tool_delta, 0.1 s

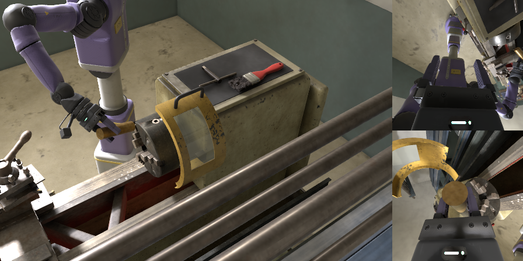R -229 810 849, 76 55 -33, -57 82 5, 32. L -21 537 1296, 0 100 0, -18 0 -98, 68. Camera 2093, 1 68 73, 100 -1 0

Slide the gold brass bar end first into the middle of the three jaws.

R501542508499498518469 L499501500500500500500
